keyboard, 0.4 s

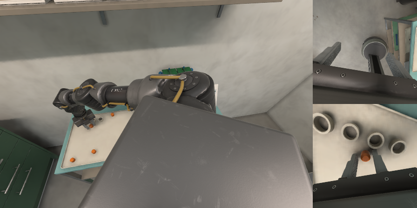R -440 739 414, 0 100 0, 76 0 65, 35. L -563 368 -224, 0 100 0, 34 0 94, 110. Base. Head -70 51. Camera 758, 0 78 63, 100 0 0

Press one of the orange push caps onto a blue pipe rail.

R> f1 w1 x35
